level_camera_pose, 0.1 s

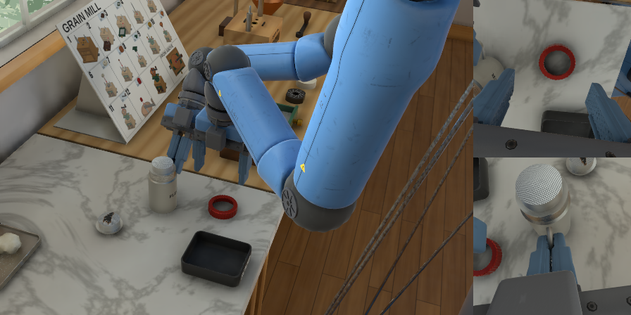R -81 721 950, -24 71 -67, -94 0 34, 6. L 15 681 895, 0 100 2, 92 1 -38, 82. Base. Camera 783, 4 59 81, 100 -7 0
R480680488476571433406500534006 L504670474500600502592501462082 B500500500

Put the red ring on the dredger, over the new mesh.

R480680488476571433406500534000 L506679473500600500591500459082
